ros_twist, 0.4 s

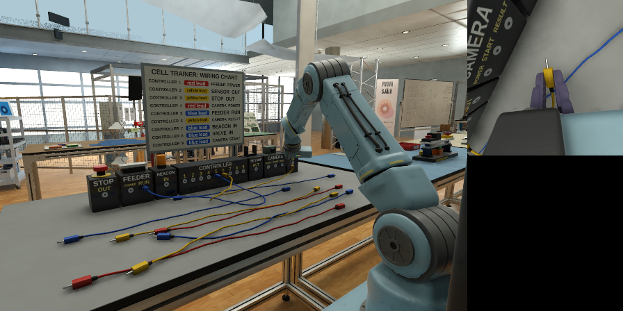R 644 -298 65, 32 -31 -89, -71 -71 0, 13. Base. Camera -112 507 293, 81 -56 -17, -57 -82 -1

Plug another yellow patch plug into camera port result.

twist: {linear: {x: 0.020, y: -0.043, z: 0.033}, angular: {x: -0.02, y: -0.01, z: 0.73}}
gripper: {position: 0.000}
cmd_vel: {linear: {x: 0.000, y: 0.000}, angular: {z: 0.000}}
